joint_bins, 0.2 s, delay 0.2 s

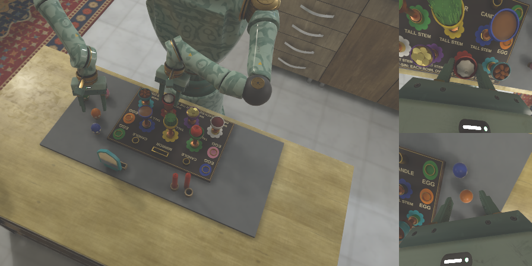R joints 112 45 -121 110 -119 61 22, 532 -198 77, 23 14 -96, 49 -87 0, 62. L joints 93 21 -95 126 100 -114 -37, 403 39 108, 27 -1 -96, 0 -100 1, 50. Torso joints 225. Base. Camera 1069 330 1096, -50 -12 -86, -37 92 9

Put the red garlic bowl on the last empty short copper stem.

126 127 128 127 127 127 129 144 127 128 128 127 126 128 127 110 128 128 128 128
